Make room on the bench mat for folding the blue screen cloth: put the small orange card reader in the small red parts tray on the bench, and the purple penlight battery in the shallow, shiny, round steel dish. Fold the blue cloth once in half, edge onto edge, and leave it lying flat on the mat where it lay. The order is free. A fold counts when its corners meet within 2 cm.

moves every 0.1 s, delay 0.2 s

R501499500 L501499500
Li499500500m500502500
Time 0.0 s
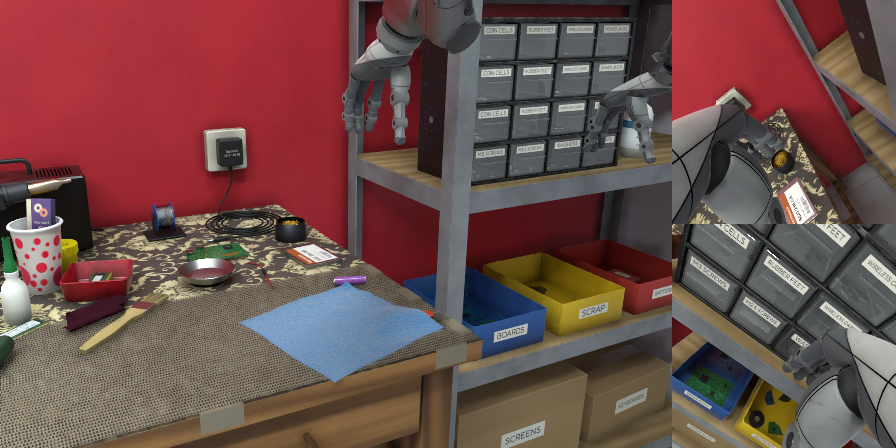C518 R627558536500600500454500589104t509490633i525612635m507613635r489613631e704561492 L519543502500600500546500411104t509510633i525388635m506387635r489387631e528448403

Li497500500m499521498r499511501
L502499499i494500500m498547484r499545493
Li493500500m500558458r500563468
Lm501541454r501553444
Lm502517468r502524450
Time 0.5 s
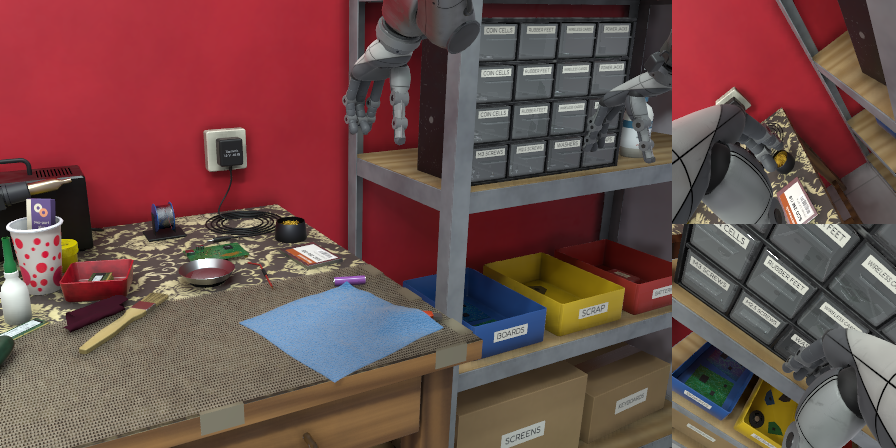C518 R627558537500600500454500589104t509490633i525612635m507613635r489613631e703561493 L519543502500600500546500411088t509510633i520388635m505425626r487419629e528448403

hold
Lm500501493
Lm500500495
R502502499 L501501500
R502509499e500509500 L501507500r500499499e500509500
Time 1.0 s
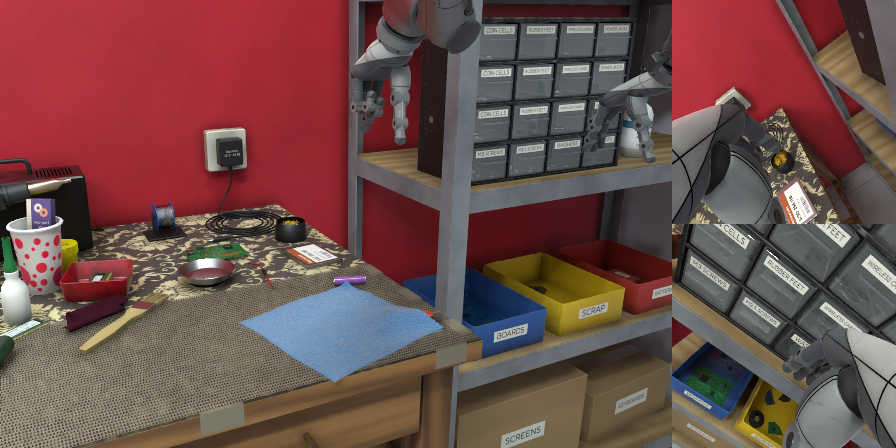C518 R627558537500600500454500589104t509490633i525612635m507613635r489613631e703560493 L519543502500600500546500411073t509510633i517389635m506453583r489457572e528448403

R501517499e499518500 L501516500e501518499
R501524500e500523500 L502524499e500524500
R501525500e502522499 L501526500e498523503
R501524500e502522499 L501524500e499522502
R501522500e500521500 L501521500e500522501
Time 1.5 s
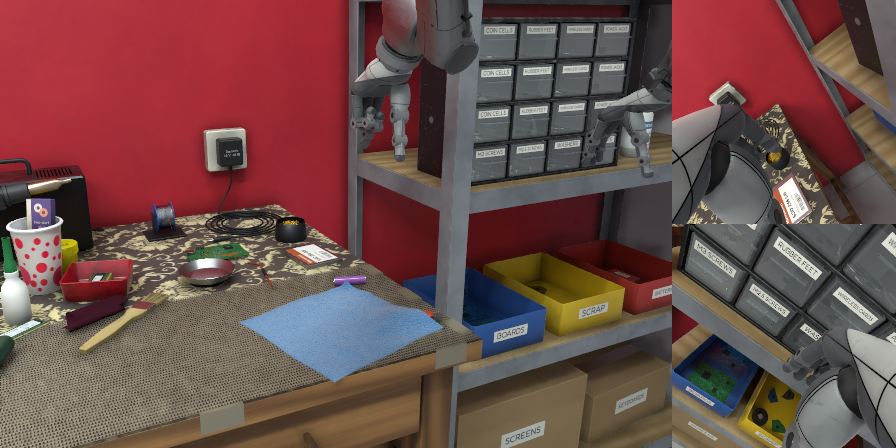C518 R627566536500600500454500589104t509490633i525612635m507613635r489613631e704566492 L519551502500600500546500411073t509510633i517389635m507453581r489456571e527454403

R501520500e499521500 L502519500e500521500
R502518499e498521500 L502518500e501521499
R502513499e494521501 L502513500e503520496
R501506500 L501506499
L501500499
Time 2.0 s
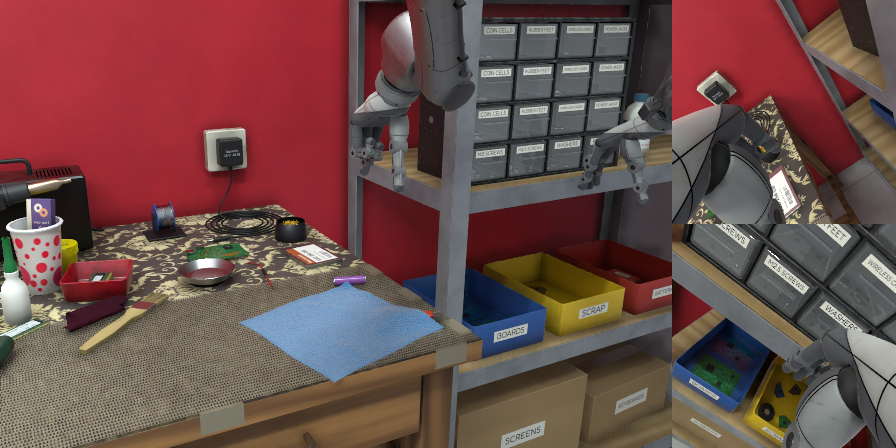C518 R627577536500600500454500589104t509490633i525612635m507613635r489613631e705577492 L519562502500600500546500411073t509510633i517389635m507453581r489456571e527466404

hold
hold
hold
L495504492500503500500t500496501i499502501
L489509483500506500500t501493501i499506501
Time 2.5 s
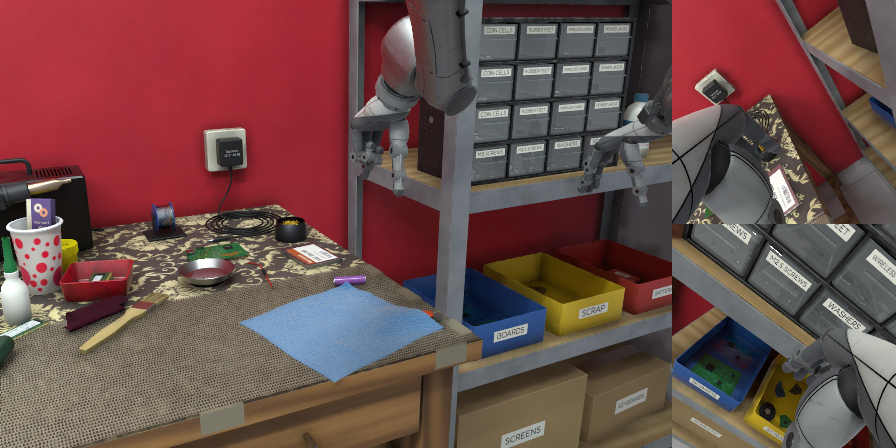C518 R627578537500600500454500589104t509490633i525612635m507613635r489613631e703580493 L519563502500600500546500411073t509510633i517389635m507453581r489456571e528468403

L481515472500510500500t502490501i500509501e512509478
L475518466500513501500t502490500i500510500e513508477
L473520464501514501500t501496500i500504500e510500484
L475519466501513500500t500485501i500515501m500500498r500500499e503489499
L481515473500510500500t500501500i500499500m500500499r500501500e498485507
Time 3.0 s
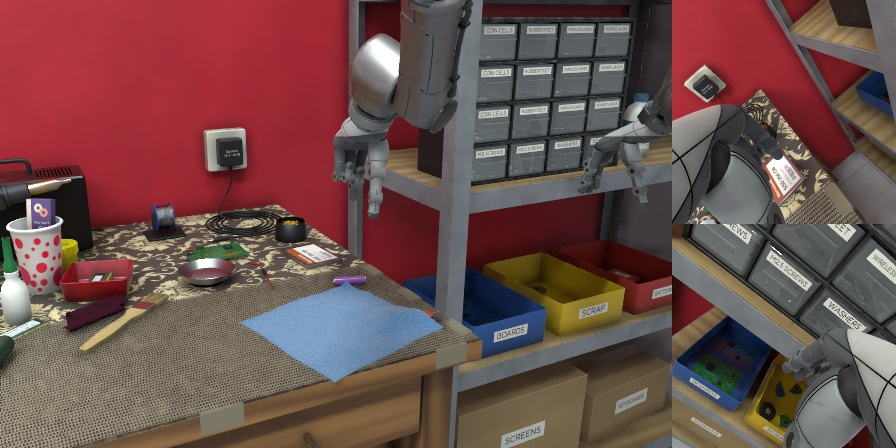C518 R627578536500600500454500589104t509490633i525612635m507613635r489613631e703581493 L510570490500600500531500405055t511498634i516401636m507453581r489456571e532471395

L486510482499507501500t500499499i500500499e497490507
L494504491t500489499i501511499r501500500
Lt502460494i503540494m500500497r500499497
L501499499500500500500t500503500i500497500m500500501r500499500
Lt499507500i499490500r500500501
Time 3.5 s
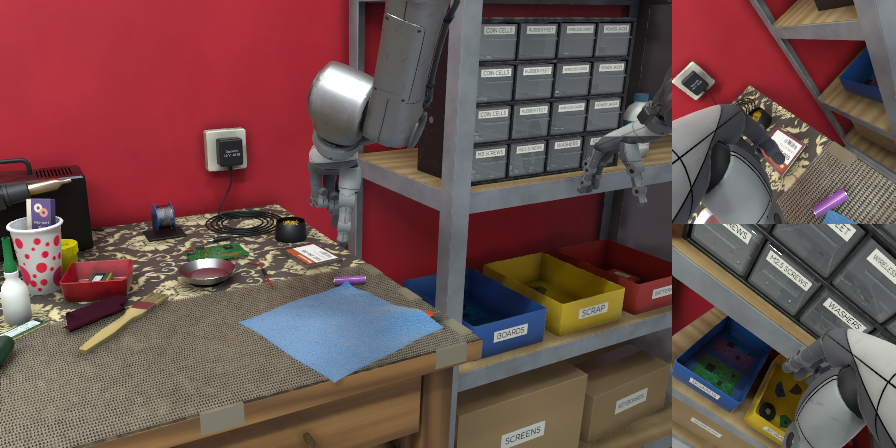C518 R627578537500600500454500589104t509490633i525612635m507613635r489613631e703581493 L502576480500600500518500402038t512487634i517413636m507453579r489457571e532467396

Lt497519501i499480501
Lt499509499i500491499
Lt499507500i500493500
L502498499t499505500
hold
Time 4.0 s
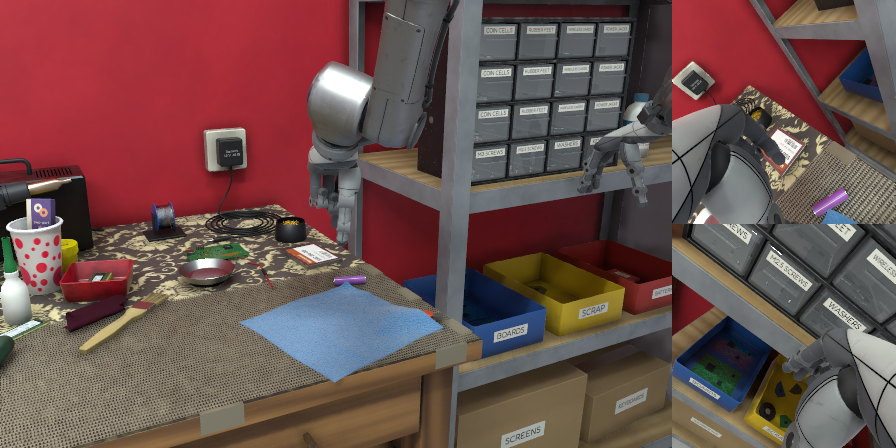C518 R627578537500600500454500589104t509490633i525612635m507613635r489613631e703581493 L502576480500600500518500402045t512491634i517407635m507453580r489456571e532467396

L502500500t501498500i500502500
L506508501t501494500i500506500
L512517503t502491500i500509500
L517527505t502490500i500510500
L518532505t502490500i500510500
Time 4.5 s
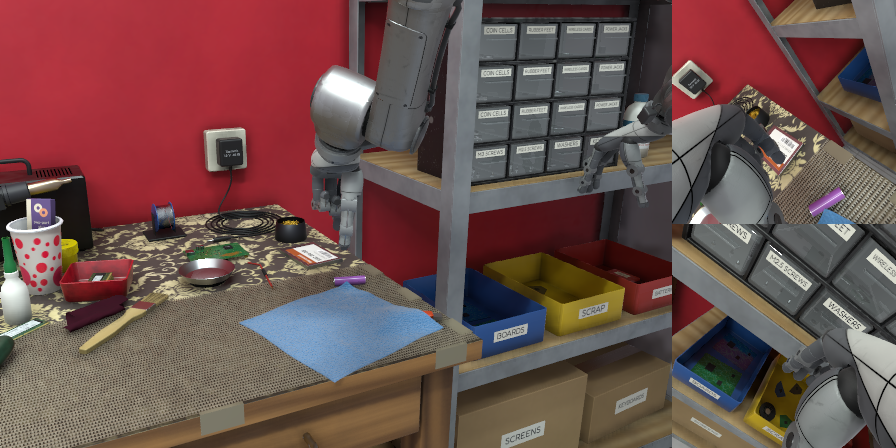C518 R627578537500600500454500589104t509490633i525612635m507613635r489613631e703580493 L504579480500600500518500402044t512490634i516408636m507453580r489456571e532469395

L513533504t502491500i500511500
L507530502t501492500i500511500
L503523501t501493500i500505500
L502516500t500503500i500502500
L501508499t501487497i502517496m500500498r500500499
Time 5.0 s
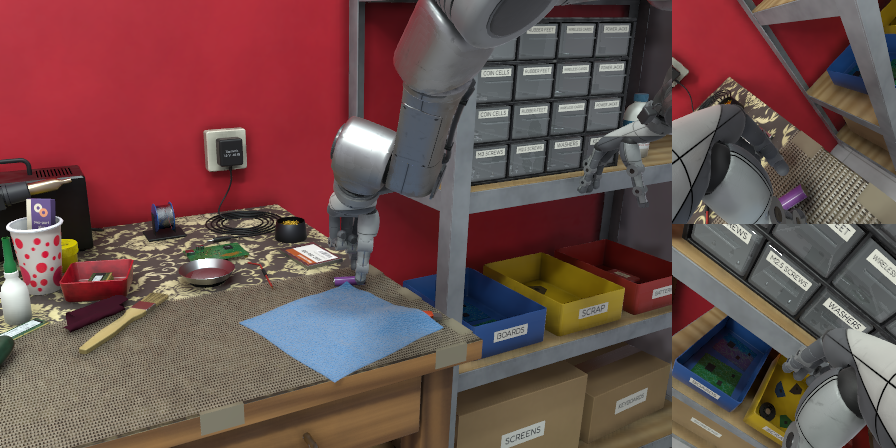C518 R627578537500600500454500589104t509490633i525612635m507613635r489613631e703581493 L509595482500600500518500402021t514476634i517425636m507453580r489456571e534490391

Lt503467489i505534486m500500496r500500497
Lt506451477i509548473
L501503499t504461481i506534479m500500497r500500497
Lt503469486i504527485m500500497r500500497
Lt502475491i503521491m500500497r500500497
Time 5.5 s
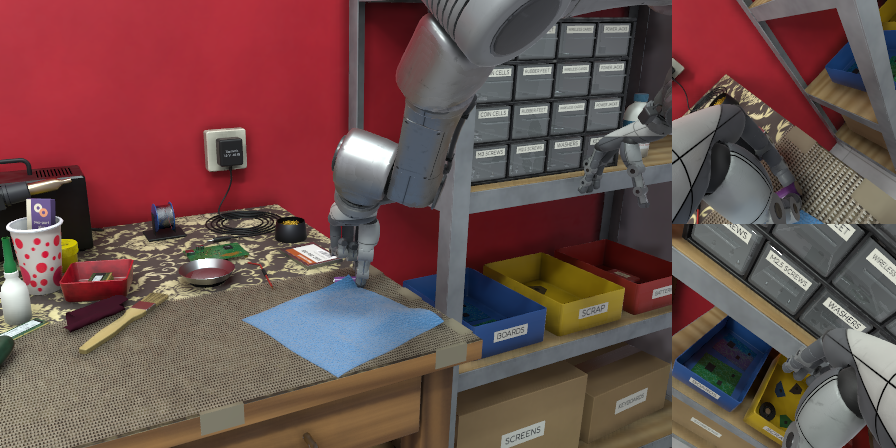C518 R627578536500600500454500589104t509490633i525612635m507613635r489613631e703580493 L510597482500600500518500402000t516464631i519442631m507453577r489456568e534494391

L501499499t501481494i502516494m500500497r500500497
L501496499t501488497i501510497m500500497r500499497
Lt500495500i500503500m500500497r500499497
Lt499504501i499496502m500500497r500499497
Lt499503501m500499498r500499499
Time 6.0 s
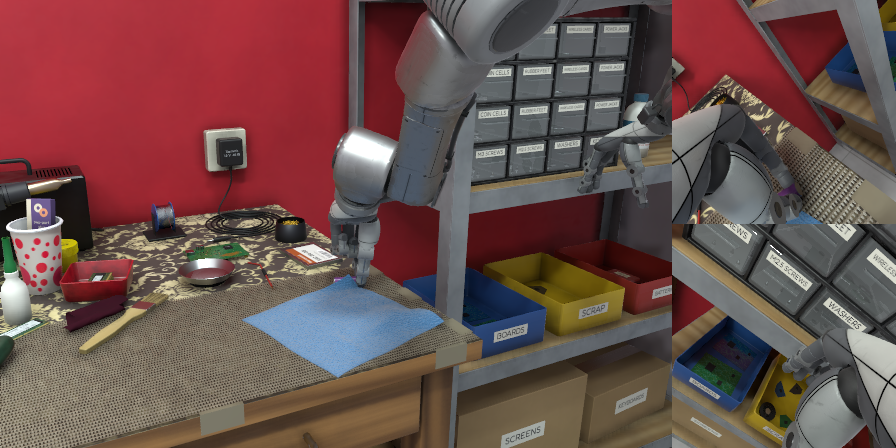C518 R627578537500600500454500589104t509490633i525612635m507613635r489613631e703581493 L510596482500600500518500402001t516465632i518441633m507453572r489456563e534494391

Lt500501501m500500502r500500503
Lt500496500i500503500m500500505r500501505
Lt500491498i501508498m500500503r500500503
Lt501489497i502511497m500499499r500499498
Lt501490497m500500497
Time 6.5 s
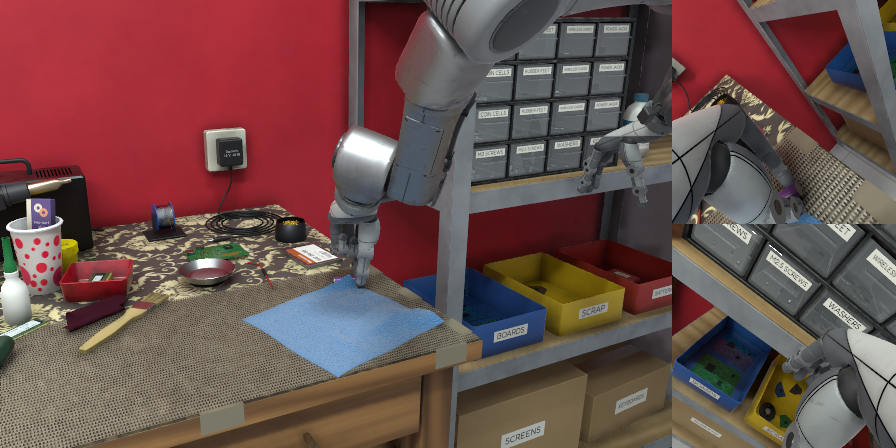C518 R627578537500600500454500589104t509490633i525612635m507613635r489613631e703581493 L510596482500600500518500402004t516466634i517439635m507453573r489456565e534494390

Lt501490498m500500497
Lt500490498i501510497m500500497r499499498
Lt501490497r499499498
Lt501489497i502511496m500499498
Lt501488497
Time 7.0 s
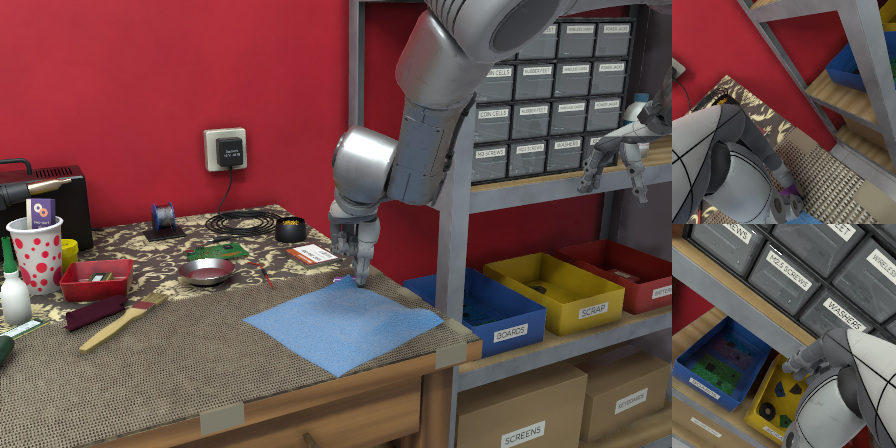C518 R627578537500600500454500589104t509490633i525612635m507613635r489613631e703581493 L510596482500600500518500402002t516465634i518441635m507452570r489454562e534494390

hold
hold
L502498499
hold
hold
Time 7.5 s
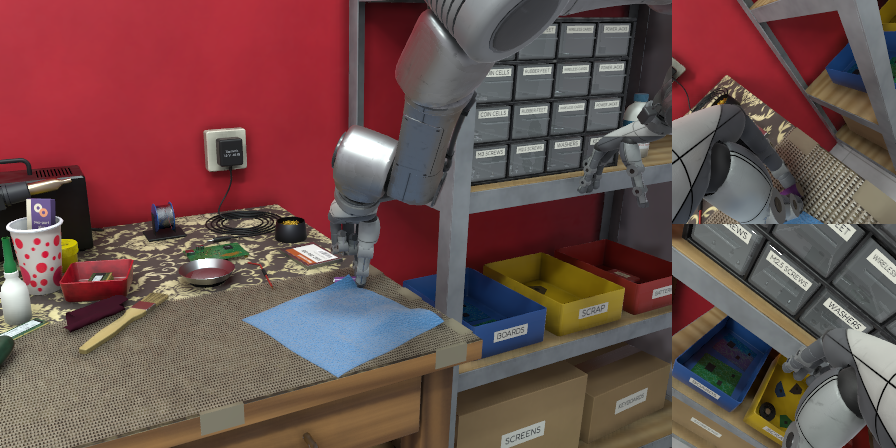C518 R627578537500600500454500589104t509490633i525612635m507613635r489613631e703581493 L510596482500600500518500402003t516465634i518441635m507451568r488454561e534494390

L501499499
hold
L501498500
L500493502
L500488505
L499484506
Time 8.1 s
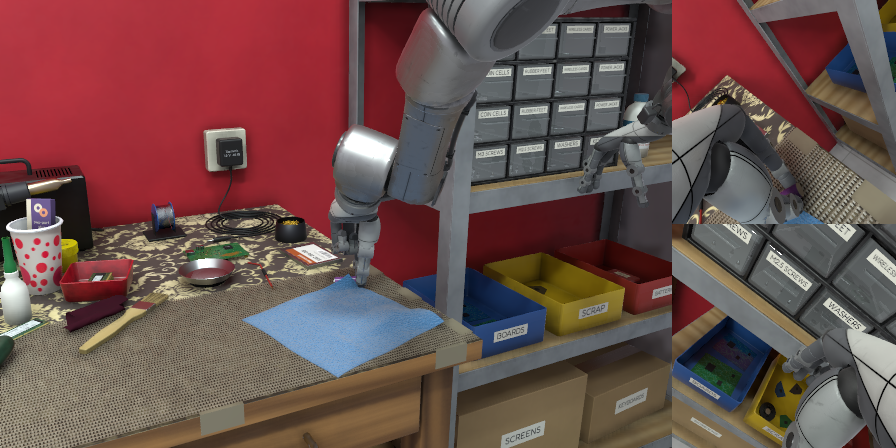C518 R627578537500600500454500589104t509490633i525612635m507613635r489613631e703581493 L510596482500600500518500402003t516465634i518441635m507451568r488454561e534493390

L496481507
L490476508
L483474507
L472481504500496500500
L461490502500491500500
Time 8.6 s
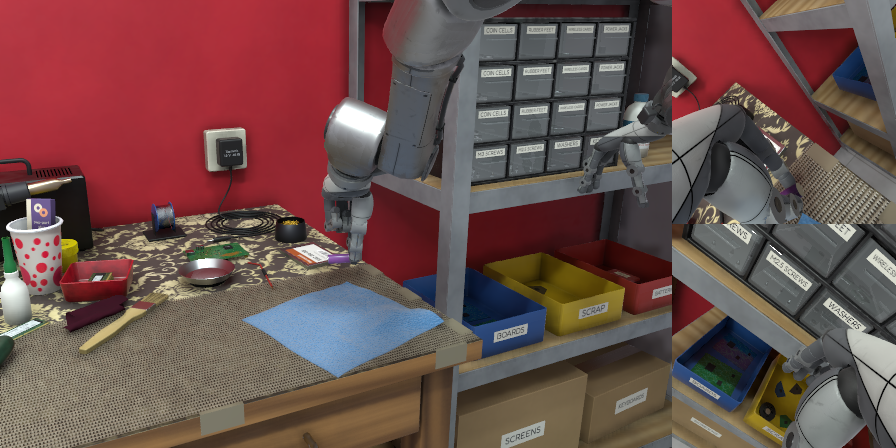C518 R627578536500600500454500589104t509490633i525612635m507613635r489613631e703581493 L506586486500600501518501402003t516465634i518441635m507451568r488454561e532485393

L453495500500489500500
L451497499500489501500
L450497500499490501500
L450497500499490501500
L448495500500489501500
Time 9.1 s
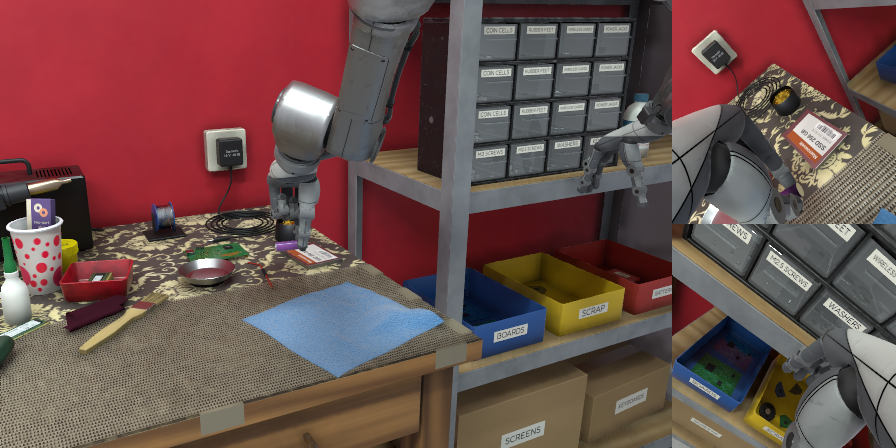C518 R627578537500600500454500589104t509490633i525612635m507613635r489613631e703581493 L484583486501600501533500406003t516465634i518441635m507451568r488454561e526476403

L449497499500489501500
L454497499499491501500
L462498499499492501500
L472498500500494501500
L482499500500496501500
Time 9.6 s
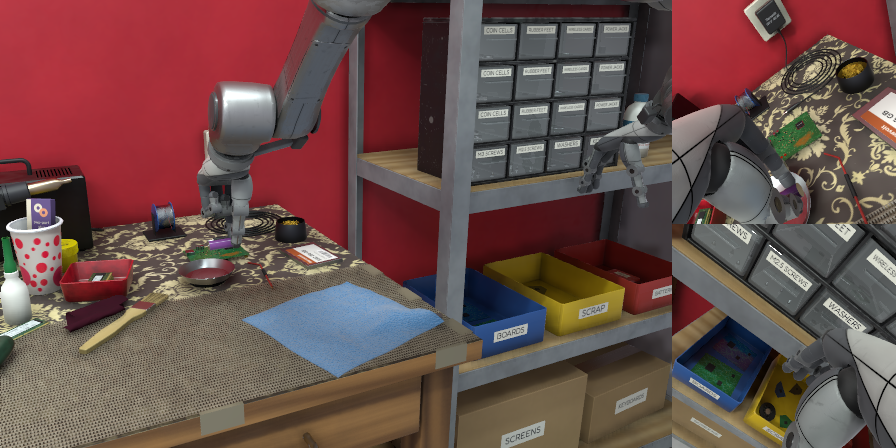C518 R627578537500600500454500589104t509490633i525612635m507613635r489613631e704581493 L459581486500600500549500413003t516465634i518441635m507451568r488454561e520477414

L492499499
L498499499
hold
hold
hold
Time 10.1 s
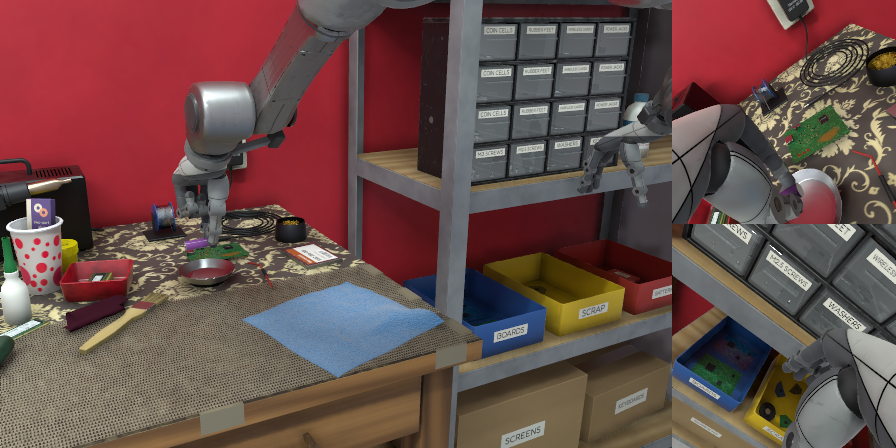C518 R627578537500600500454500589104t509490633i525612635m507613635r489613631e704581493 L451581486500600500554500416003t516465634i518441635m507451568r488454561e519482416

hold
L503499500
L503498500
hold
hold
L502499500
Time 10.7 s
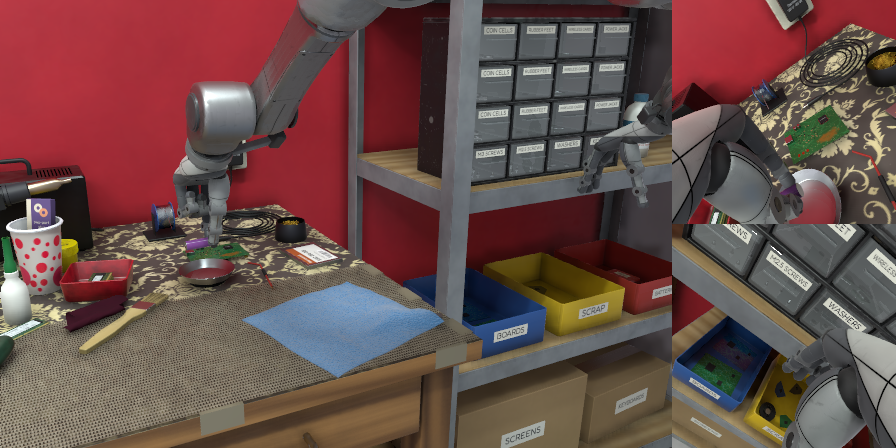C518 R627578537500600500454500589104t509490633i525612635m507613635r489613631e704581493 L451581486499600500553501416003t516465634i518441635m507451568r488454561e519482416

hold
L503503502
L505510506
L506517506
L505521504
L503520502500500500500
L502516501
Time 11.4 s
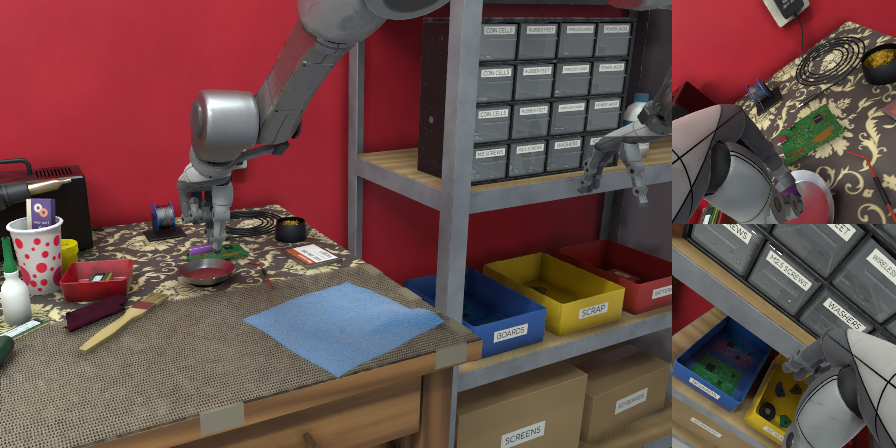C518 R627578537500600500454500589104t509490633i525612635m507613635r489613631e704581493 L453585488500600500554500416003t516465634i518441635m507451568r488454561e519486416

L502510500t500494498i500506498
Lt500501500i500501500
Li500499500
hold
Lt500500499i500499500
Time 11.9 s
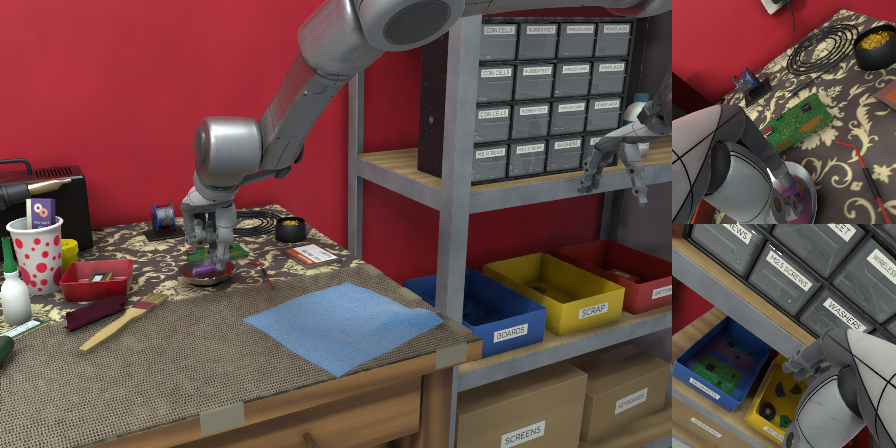C518 R627578537500600500454500589104t509490633i525612635m507613635r489613631e704581493 L453593488500600500553500415004t516466634i518441635m507451568r488454561e519493417

Lt500501500i500498500
Lt499505500i499495500m500500501r500500501
Li499491500m500499504r500502505
Lt500502500m500502507r500501506
Lt500499500i499495500m500504506r500501506
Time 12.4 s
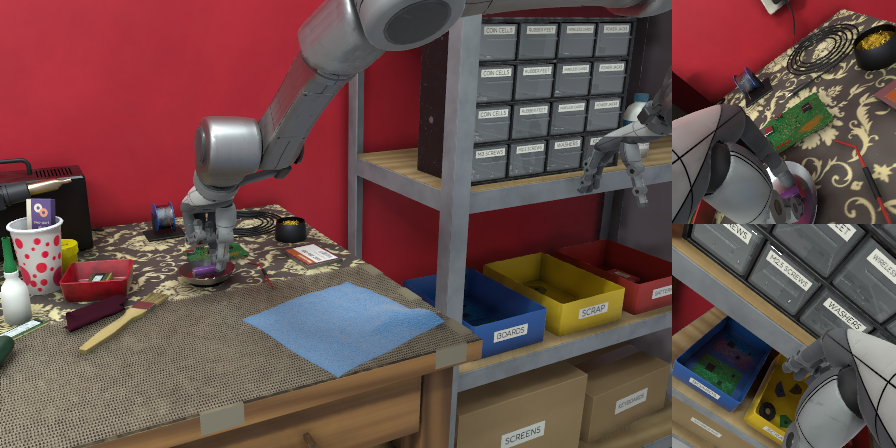C518 R627578537500600500454500589104t509490633i525612635m507613635r489613631e704581493 L453593488500600500553500415007t516468634i518438635m507451568r488454561e519492417

Lm500502505r501501505
Lm500500505r501502504
hold
hold
L503487499r500500501
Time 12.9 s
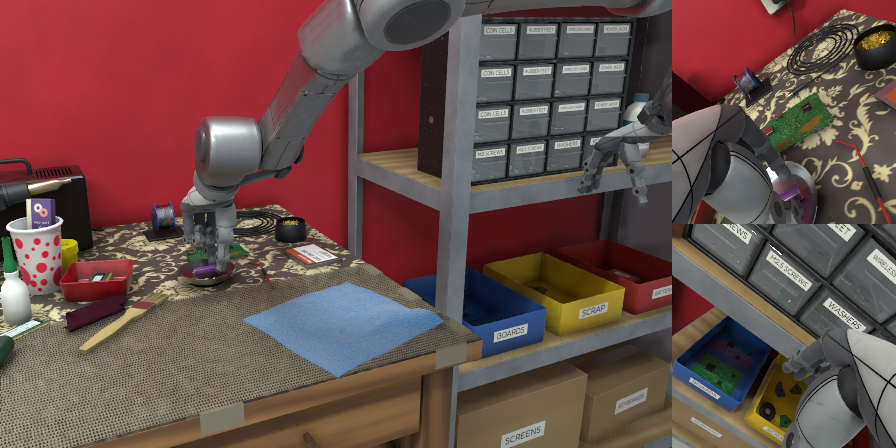C518 R627578537500600500454500589104t509490633i525612635m507613635r489613631e704581493 L453593488500600500553500416011t515469634i517430635m507454577r489456570e519492417

L506476498
L515472497500501500500
L525476495500504500500t500502500i500498500
L533484493500510500500t499505500i500494500
L537491492499516500500t499507500i500492500
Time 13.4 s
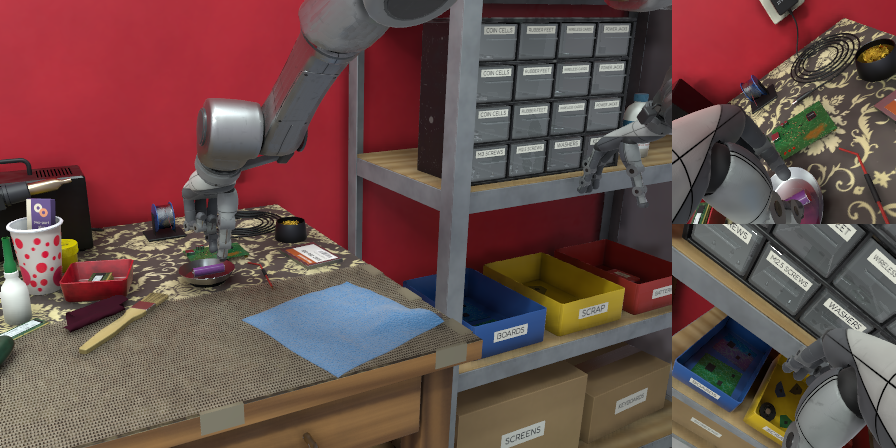C518 R627578537500600500454500589104t509490633i525612635m507613635r489613631e704581493 L455586488500600500553500415012t515469634i517430635m507453580r489457571e519485415

L546496491499519499500
L555496491499520499500
L559495489499520499500
L559495489499520499500
L556496491499519499500
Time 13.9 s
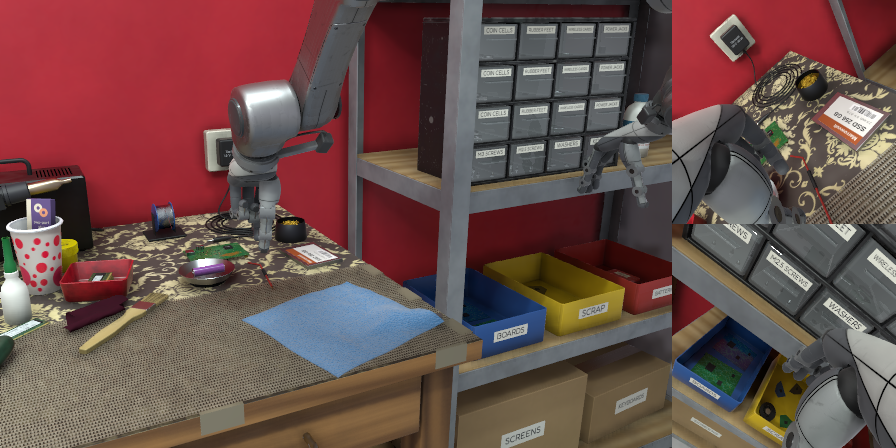C518 R627578537500600500454500589104t509490633i525612635m507613635r489613631e704581493 L475581483499600499529500404023t514476634i517422635m507453580r489457571e522469413

L550496492499517498500
L538496493499513498500
L526496495500509498500
L514498497500505499500
hold
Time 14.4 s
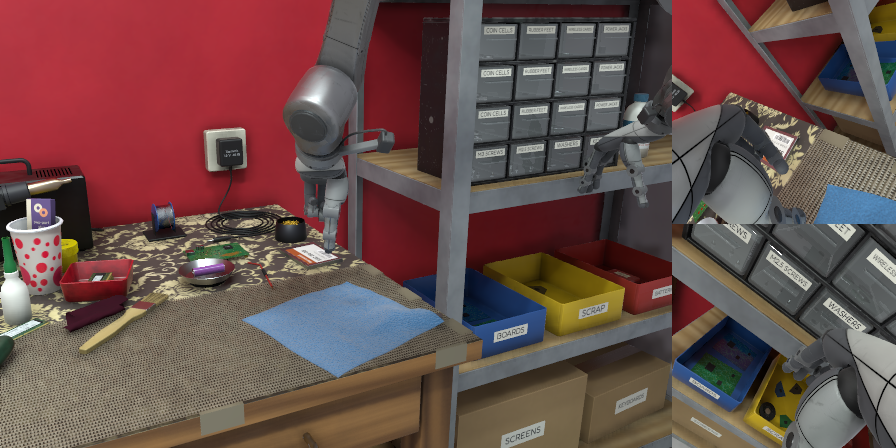C518 R627578537500600500454500589104t509490633i525612635m507613635r489613631e703581493 L500580478499600497500497400023t514476634i517422635m507453580r489457571e525456416

hold
hold
hold
L503506497
L505515495
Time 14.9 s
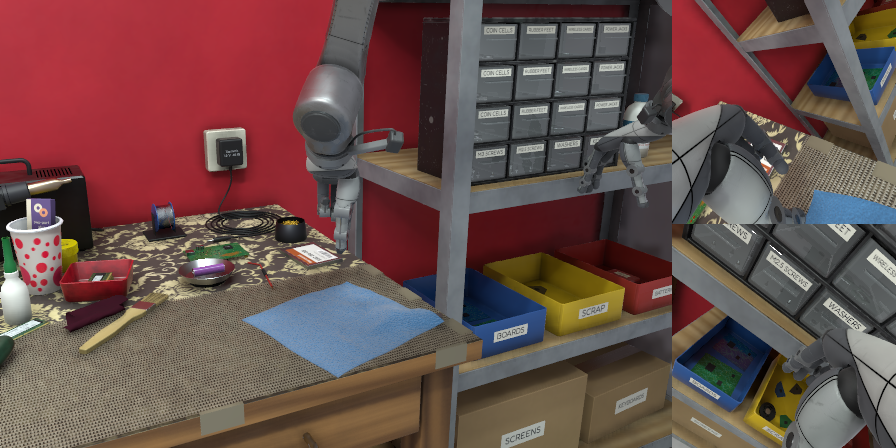C518 R627578537500600500454500589104t509490633i525612635m507613635r489613631e703581493 L503579478500600497496497400023t514476634i517422635m507453580r489457571e525455416

L506525493
L505528492
L505526495
L503521498
L502516500
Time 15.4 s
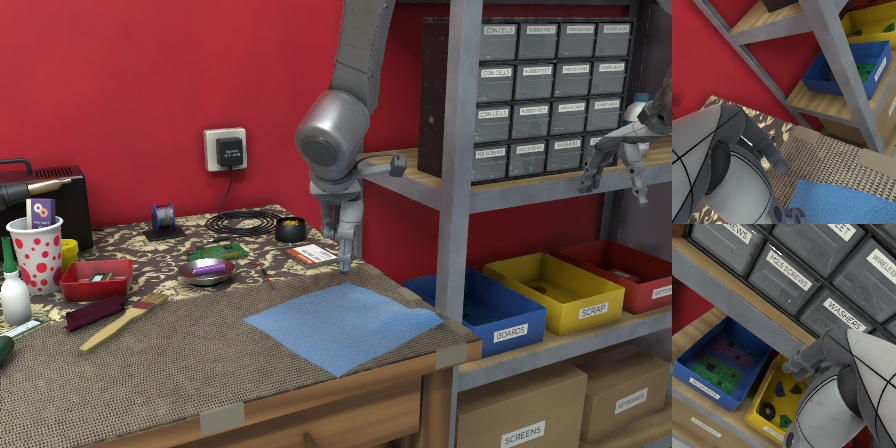C518 R627578536500600500454500589104t509490633i525612635m507613635r489613631e703581493 L505589475500600497495497400023t514476634i517422635m507453580r489457571e524464411

L501512500
L501506500
L502502499t500497500i499501500
L501502497t501494500i500503501
L501501495
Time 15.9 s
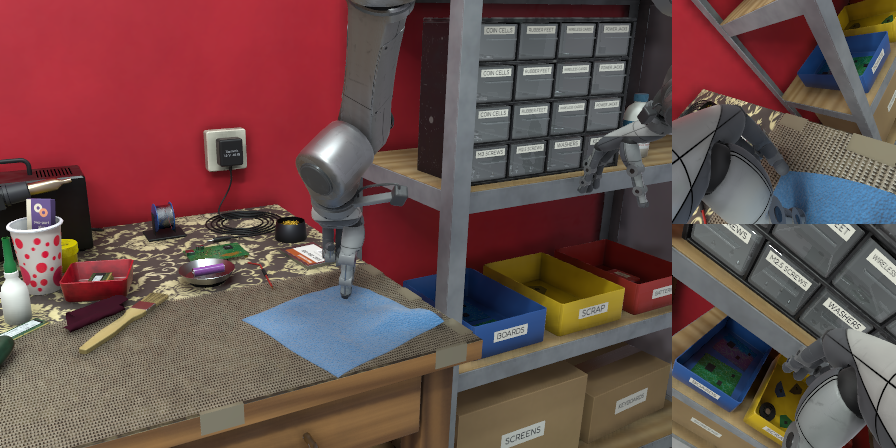C518 R627578537500600500454500589104t509490633i525612635m507613635r489613631e704580493 L505596475500600498495498400022t514476634i517423635m507453580r489457571e523472410

L500501493t501495500i500504500
L500502492t501496500i500506500e500500500
L500502492t501496500
L500502492t500496500i500507500
L500502491t501496500i501509499
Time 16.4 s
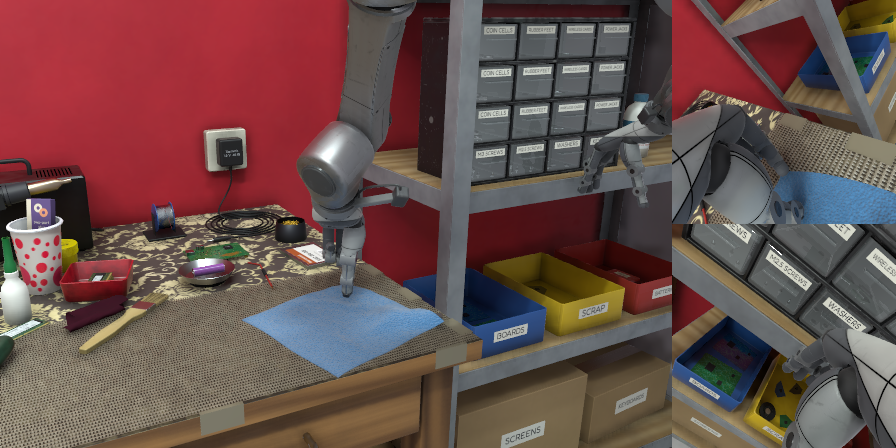C518 R627578537500600500454500589104t509490633i525612635m507613635r489613631e703580493 L506596475500600499496499400015t515469634i516423636m507453580r489457571e523472409

L501503490i501510499
L501503491t500496500i501510499
L501502491
L501502490t500497500i501509499
L501502491t500496500i501508499
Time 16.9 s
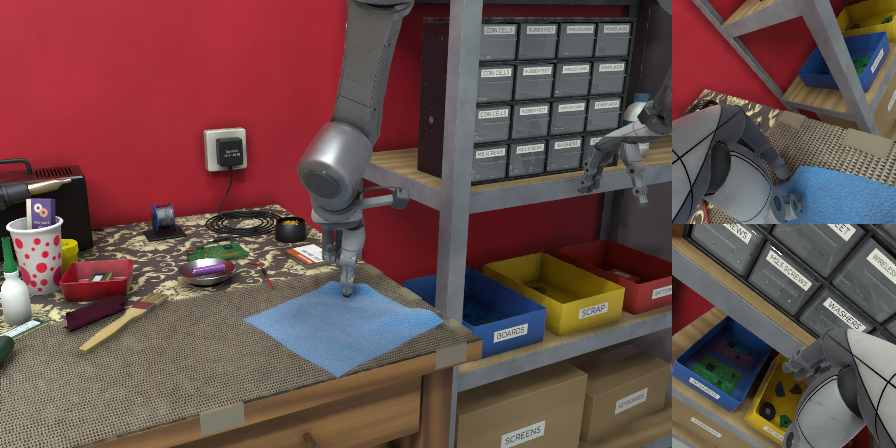C518 R627578537500600500454500589104t509490633i525612635m507613635r489613631e703580493 L505596473499600499496499400007t516464634i516428636m507453580r489457571e524472408

L501502491i501508499
L500502492t501496500i501508499
Lt501496500e502504495
L501500495499501500500t501496500i501506500
L500492495499504500500t501496500i501506500
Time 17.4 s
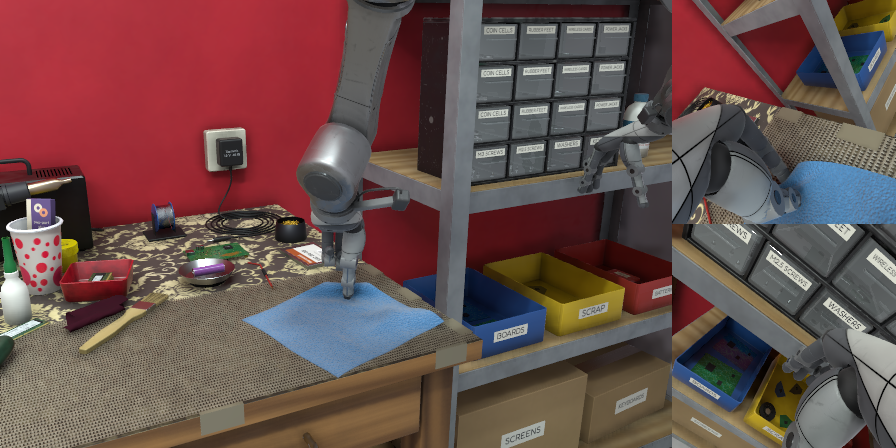C518 R627578537500600500454500589104t509490633i525612635m507613635r489613631e703580493 L505596470500600498496498400000t517458634i517436636m507453580r489457571e525471407

R501499499 L498482496500508500500t501496500i501506499e505492494
L497475495500514500500t501495500i501508498e507492490
L498474492500518500500t501494499e508496487
L499478489500519500500t501494498i501507498e510504481
L501484487500519500500t502485495i503516495m500500498r500499498e510513479
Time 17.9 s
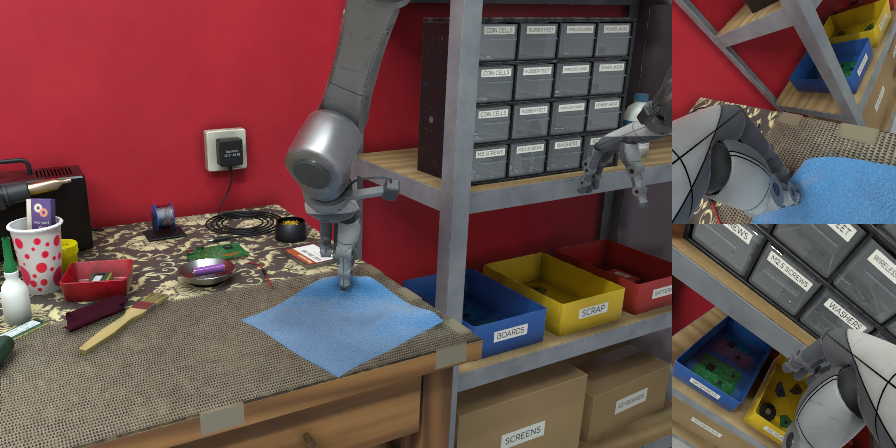C518 R627578536500600500454500589104t509490633i525612635m507613635r489613631e703581492 L504591468499600498484498401000t517456635i517441636m507453580r489457571e527469404

L502488486500519500500t503477491i504523491m500500496r500500497e510517479
L503490486500519499500t503474489i504526489r500500497e509519482
L504492486500519499500t503474489m500500497r500500497
L505494486500519500500t503474489m500500497r500500497
L505495487500517500500t503475490m500500497r500500497
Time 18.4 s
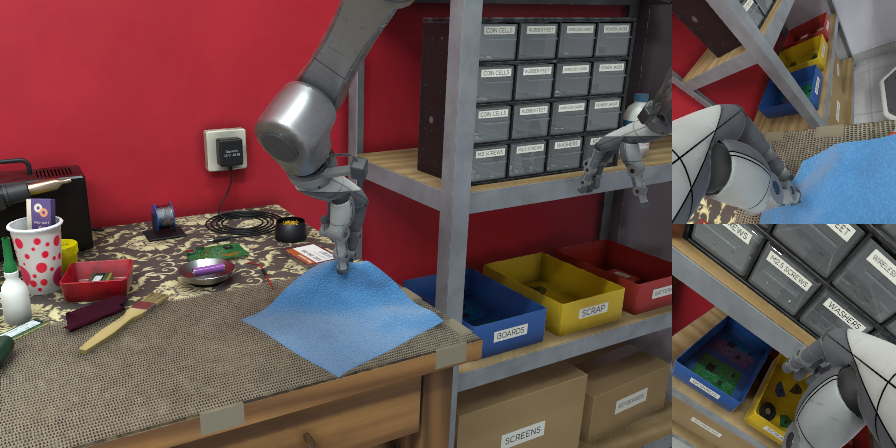C518 R627578536500600500454500589104t509490633i525612635m507613635r489613631e703580492 L504583462499600499452498412000t517455635i518442637m507453576r489457569e532474394

L504496488500513500500t503475490m500500497r500500497
L502497493500507500500t503475490m500500497r500499497
Lt503475490m500500497r500499497
Lt503475490m500500497r500499497
Lt503475490m500499498
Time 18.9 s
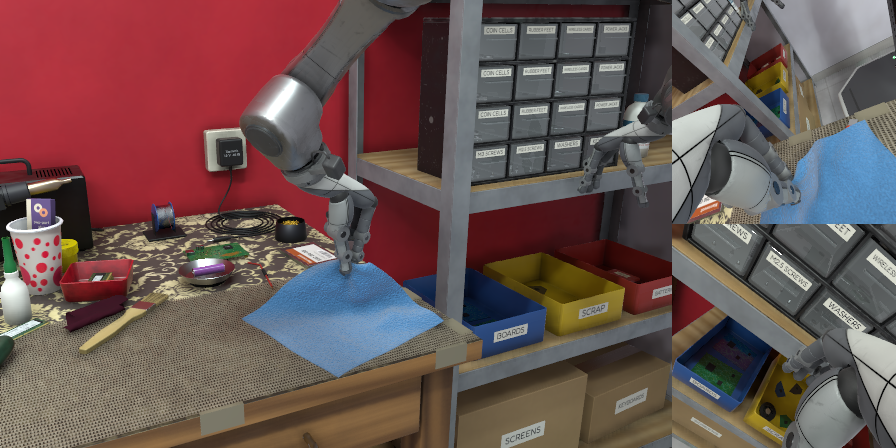C518 R627578536500600500454500589104t509490633i525612635m507613635r489613631e703581493 L505581456499600500431499427000t517455635i519442637m507453572r489456564e533477391

L502499498500501500500t503475490m500499498r500499498
L503497494500506500500t503475490m500499499r499498499
L505496488500511500500t503475490m500499499e500499500
L505495484500515500500t503475490
L503495481500517499500t503475490
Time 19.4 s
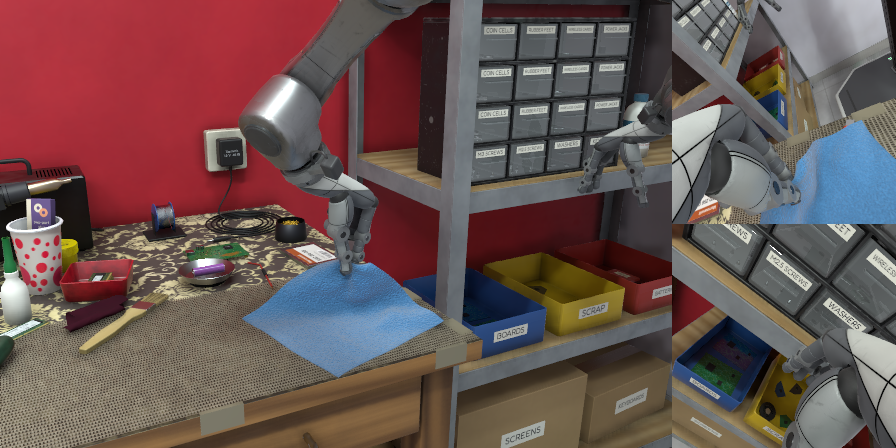C518 R627578536500600500454500589104t509490633i525612635m507613635r489613631e703581493 L506581455499600499429499430000t517455635i519442637m507452568r489454560e534478391

L500496480500518499500t503475490
L496497479499518500500t503475490e497501504
L490498481499518500500t503475490e493503509
L483498483500518500500t503474490e491505512
L477500487500518500500t503474490e489514514
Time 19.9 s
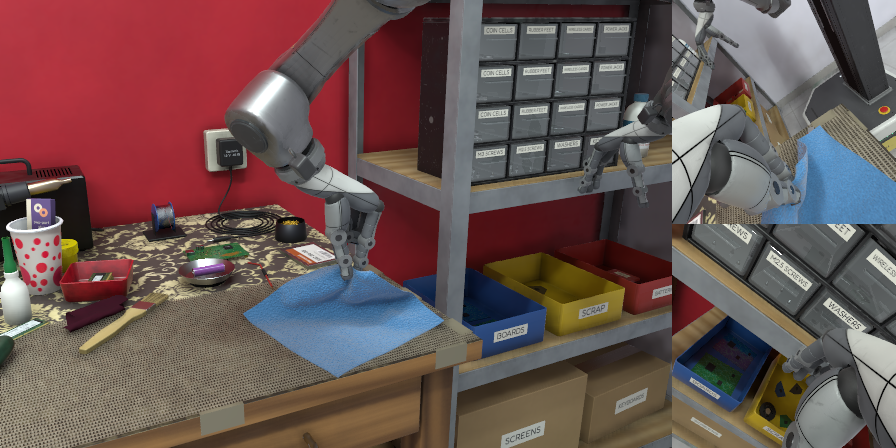C518 R627578536500600500454500589104t509490633i525612635m507613635r489613631e704580492 L506579446499600500411499454000t517455635i519442637m507451568r488453560e534478391

L472502491499517500500t503475490i503526489e487521517
L470504496499515500500t503475490
L469505500499513500500t503475490
L471507504500512501500t503474489
L474508509500511501500t503474489
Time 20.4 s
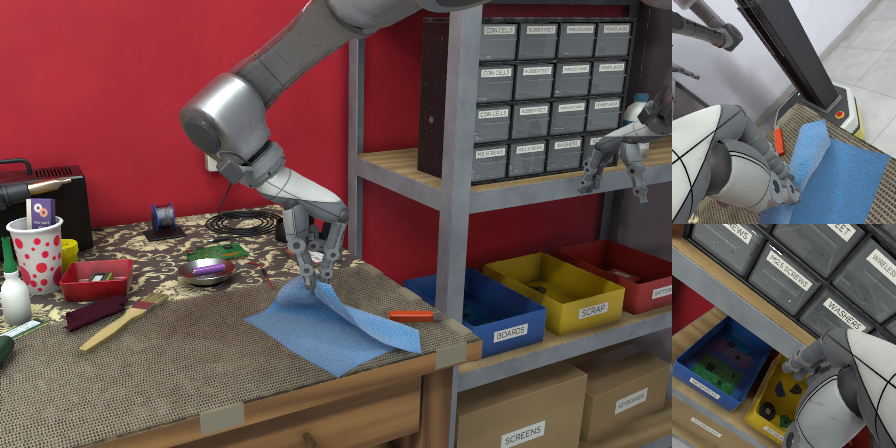C518 R627578536500600500454500589104t509490633i525612635m507613635r489613631e704581492 L493580440500600501402500482000t517455636i519441637m507451568r488453560e528486398

L482509514499508501500t503474489
L489510517499506501500t503474489
L495511516t503474489
L499512513500502500500t503474489
L501514508t503474490
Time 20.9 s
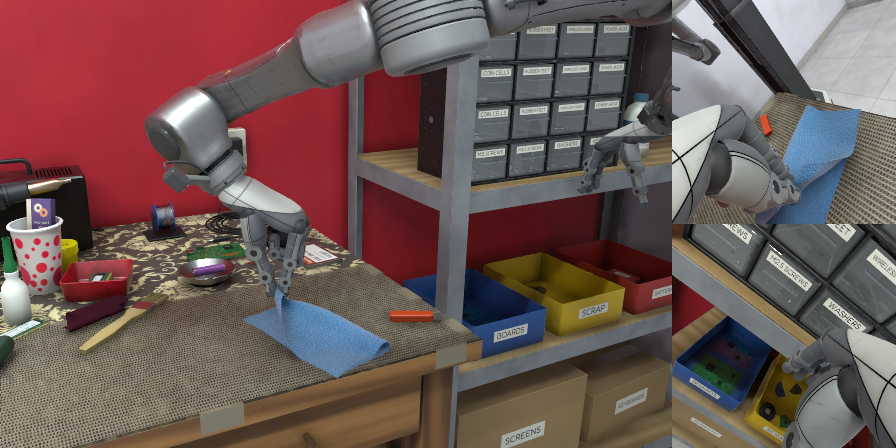C518 R627578536500600500454500589104t509490633i525612635m507613635r489613631e704581493 L481585445501600500400501499000t517455635i519442637m507451568r488453560e524501409

L502513504t503474490
L502508501500500501500t503474489
Lt503474489
Lt503474489
Lt503474490
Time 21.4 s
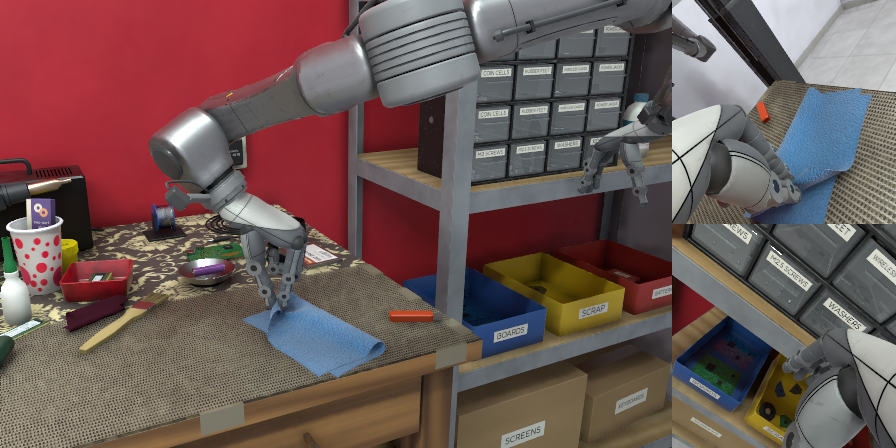C518 R627578536500600500454500589104t509490633i525612635m507613635r489613631e704581492 L481592449501600500400501501000t517455636i519441637m507451568r488453560e523508413

L502498499t503474490
L504492495500499500500t503474490
L506486491t503474489
L508483488500498500500t503474489
L509483487500496500500t503474489
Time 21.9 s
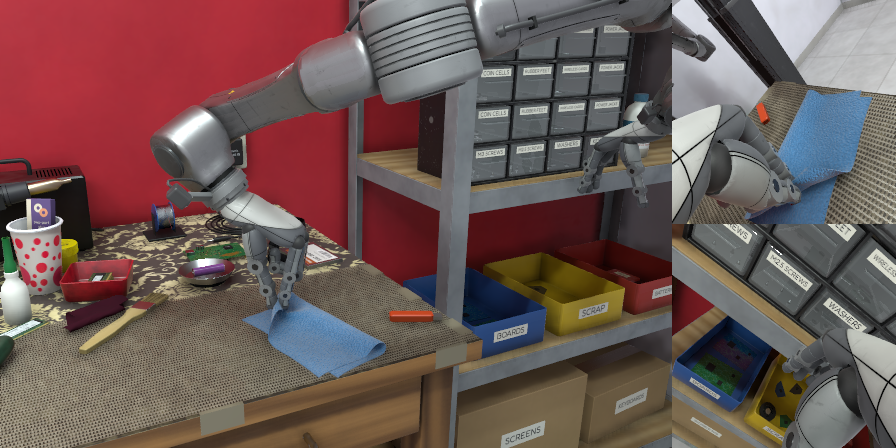C518 R627578536500600500454500589104t509490633i525612635m507613635r489613631e704581492 L481590448500600500400500500000t517455636i519441637m507451568r488453560e523507412

L509484486500496500500t503474490
L509487487500496500500t503474490
L506492492t503474490
L503496497t503474489
Lt503474489
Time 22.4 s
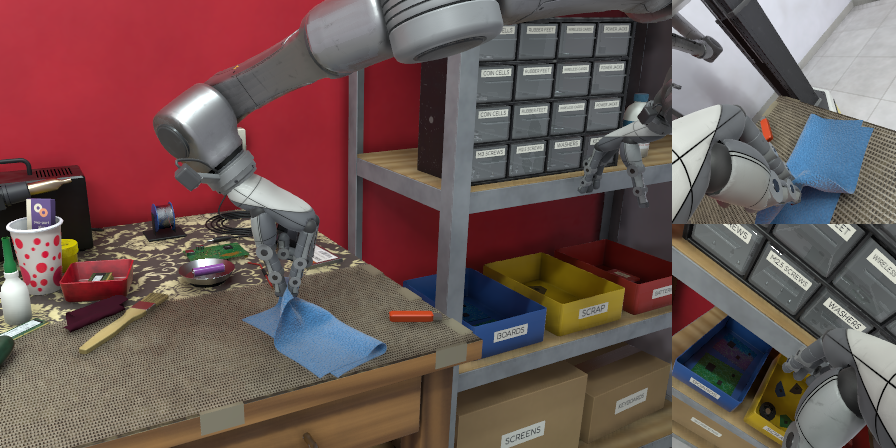C518 R627578536500600500454500589104t509490633i525612635m507613635r489613631e704581492 L485583441500600500400500494000t518455636i519441637m507451568r488453560e525496404

Lt503474489
Lt503474490
L503499499t503474490
L507499498500499500500t503474490e501494498
L512500497500498500500t503474489
L515500497500497500500t503474489
